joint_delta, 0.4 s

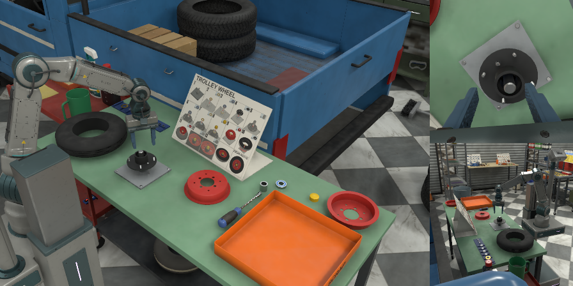R joints 66 16 -43 107 12 61 -87, -37 -431 1021, 0 1 -100, 45 89 0, 62. Torso joints 473. Base. Camera -1120 367 1939, 55 -61 -57, -74 -68 1

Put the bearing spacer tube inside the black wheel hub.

R498499500501499500502500 B456498552
